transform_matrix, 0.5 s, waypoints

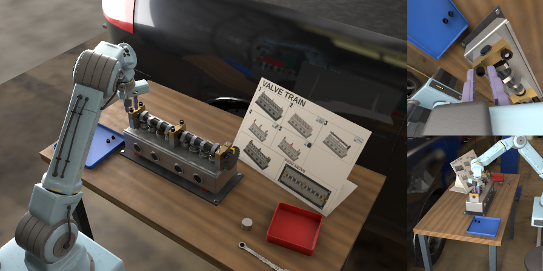R 569 207 193, 0 0 -100, 88 -48 0, 21. Base. Camera -224 -666 1030, 63 44 -64, 57 -82 0
matrix: 0.484 0.875 0.002 0.569 0.875 -0.484 -0.002 0.207 0.000 0.002 -1.000 0.193; gripper: 0.021
base: 0.000 0.000 0.000

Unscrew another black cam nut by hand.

matrix: 0.999 -0.044 0.007 0.578 -0.044 -0.999 0.000 0.214 0.007 -0.001 -1.000 0.193
base: 0.000 -0.001 0.000
